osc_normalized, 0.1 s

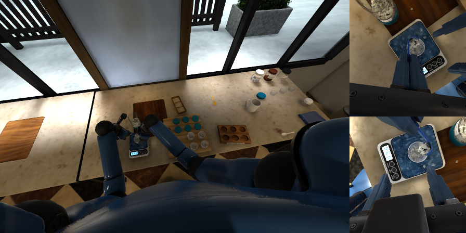R 461 139 159, 7 41 -91, 98 -17 0, 66. L 489 216 191, 31 -17 -94, -71 -70 -10, 6. Base. Head -10 57. Camera 99 -12 922, 53 -10 -84, -18 -98 0

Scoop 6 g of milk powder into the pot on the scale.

[0.000, 0.000, 0.000, 0.000, 0.000, 0.000, -0.41, -0.031, 0.019, -0.033, -0.080, -0.073, 0.000, 1.00, 0.000, 0.000, 0.000, 0.000, 0.000]
